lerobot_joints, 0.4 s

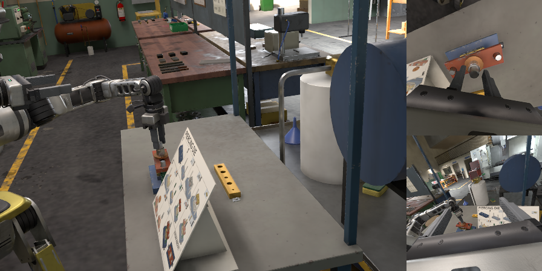R joints 72 11 -33 125 -122 69 30, 362 87 476, 38 92 -7, 92 -38 -4, 110. L joints 116 101 -107 110 -92 99 -159, 301 494 149, 0 1 -100, -20 98 1, 38. Torso joints 430. Base. Camera 1218 -551 703, -53 76 -37, 84 54 -9
{"right_j1.pos": 71.7, "right_j2.pos": 10.8, "right_j3.pos": -33.4, "right_j4.pos": 125.3, "right_j5.pos": -122.4, "right_j6.pos": 68.9, "right_j7.pos": 30.3, "right_grip.pos": 100, "left_j1.pos": 115.6, "left_j2.pos": 101.2, "left_j3.pos": -107.1, "left_j4.pos": 109.9, "left_j5.pos": -92.5, "left_j6.pos": 99.3, "left_j7.pos": -159.1, "left_grip.pos": 34, "t1.pos": 430.3, "forward.pos": 0.0, "left.pos": 0.0, "turn_left.pos": 0.0}

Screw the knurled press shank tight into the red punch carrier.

{"right_j1.pos": 71.7, "right_j2.pos": 10.8, "right_j3.pos": -33.4, "right_j4.pos": 125.2, "right_j5.pos": -122.4, "right_j6.pos": 68.9, "right_j7.pos": 30.2, "right_grip.pos": 100, "left_j1.pos": 121.8, "left_j2.pos": 102.8, "left_j3.pos": -99.2, "left_j4.pos": 117.6, "left_j5.pos": -86.1, "left_j6.pos": 112.7, "left_j7.pos": -152.2, "left_grip.pos": 66, "t1.pos": 430.3, "forward.pos": 0.0, "left.pos": 0.0, "turn_left.pos": 0.0}
